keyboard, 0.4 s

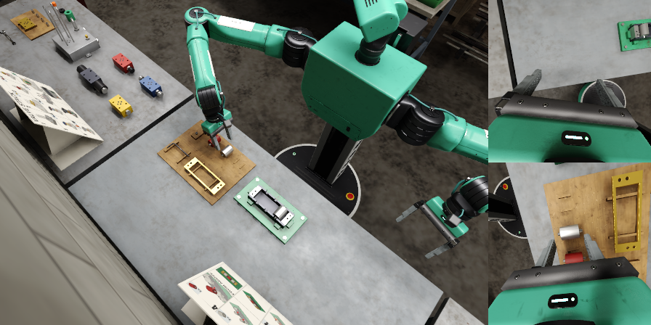R -54 1019 686, 22 95 -22, -69 -1 -73, 58. L 517 888 278, -45 86 -25, -48 1 88, 110. Base. Camera 1084, 2 86 50, 100 -2 0

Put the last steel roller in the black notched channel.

R> d2 f10 s3
